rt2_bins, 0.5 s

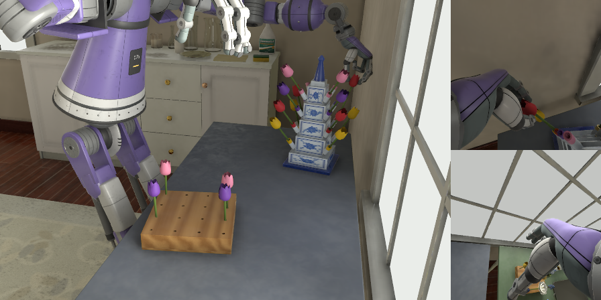R 538 -430 526, 0 0 -100, 97 -26 0, 96, tips 15 -12 123, 21 106 124, 4 106 125, -13 107 122. L 561 475 273, -7 -26 -96, -92 -35 16, 24, tips 15 -26 124, 24 -65 125, 6 -66 125, -10 -40 64. Base. Camera 836 -944 622, -43 81 -40, 88 47 1

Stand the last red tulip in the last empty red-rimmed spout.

0 128 128 128 128 128 128 0 128 128 128 128 128 128 128 128 128 128 128 128 126 126 122 128 128 128 196 128 128 128 128 128 128 128 128 128 128 128 128 128 128 128
